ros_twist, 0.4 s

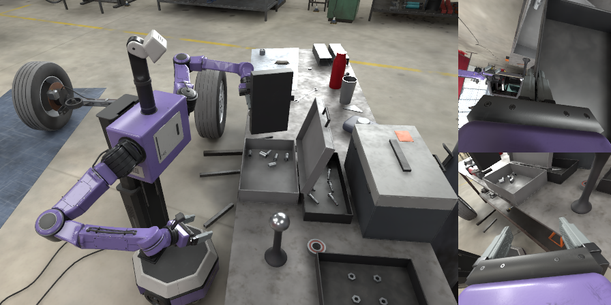R 398 -258 984, 36 82 -44, 92 -40 -1, 94. L 325 450 1086, 43 -66 -62, 83 55 -1, 8. Camera 829 -882 1933, -34 70 -63, 91 41 -3

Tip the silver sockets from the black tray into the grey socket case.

right_twist: {linear: {x: 0.000, y: 0.000, z: 0.000}, angular: {x: 0.00, y: 0.00, z: 0.00}}
right_gripper: {position: 0.094}
left_twist: {linear: {x: -0.082, y: 0.185, z: 0.001}, angular: {x: 0.40, y: 0.37, z: 0.39}}
left_gripper: {position: 0.000}
